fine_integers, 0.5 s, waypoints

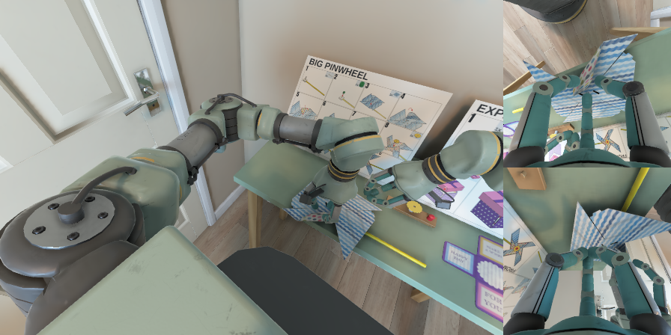R 554 26 86, -7 47 -88, -91 32 24, 0, tips 0 -6 147, 7 5 146, -6 5 147. L 440 103 73, 1 0 -100, -20 98 0, 27, tips 0 22 147, 18 -10 146, -19 -11 146. Base. Camera 87 51 579, 50 43 -75, 64 -77 0
55363,2619,8605,-15880,23816,6503,0,0,-644,14656,717,474,14605,-584,499,14740,43957,10269,7270,-3115,31187,5,2699,0,2177,14697,1821,-1033,14609,-1883,-1096,14631,0,0,0

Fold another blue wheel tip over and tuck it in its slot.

55272,2641,7929,-15879,23815,6495,0,0,-317,14475,303,234,14391,-88,206,14445,44300,14388,9511,9344,29146,-271,2669,0,2181,14694,1841,-1044,14631,-1910,-1101,14637,-2,17,5
